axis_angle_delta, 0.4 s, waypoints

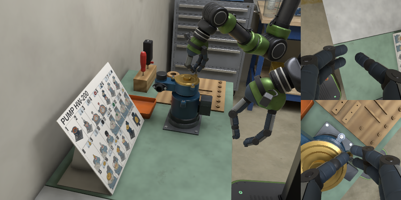R 479 -67 227, -4 -30 -95, -79 -57 22, 3, tips 0 -11 146, 12 8 146, -12 9 146. L 399 457 293, 34 25 -91, 87 -45 20, 13, tips 0 15 145, 12 -14 147, -12 -15 147. Base. Camera 590 1042 740, 5 -85 -52, -100 -7 2

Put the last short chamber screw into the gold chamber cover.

right position: -0.1 0.1 -0.6; rotation: -0.39 -0.92 0.02 1.1; gripper: 0.1; thumb: 0.0 0.1 -0.1; index: 0.0 0.0 0.0; middle: 0.0 -0.1 -0.1
left position: 0.0 0.0 0.0; gripper: 1.2; thumb: 0.0 -0.1 -0.1; index: 0.0 0.0 0.0; middle: 0.0 0.0 0.0
base: 0.0 0.0 0.0
